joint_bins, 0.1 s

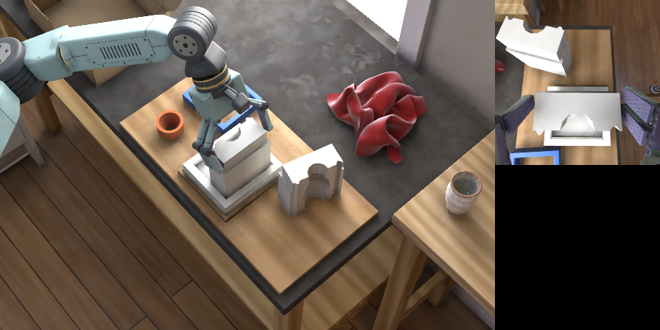R joints -22 87 70 93 75 88 36, 678 -313 145, -16 -44 -89, -94 34 0, 116. Torso joints 585. Camera 28 -721 1365, 44 27 -86, 49 -87 -3

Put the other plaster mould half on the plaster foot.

128 128 128 128 128 128 128 254 128
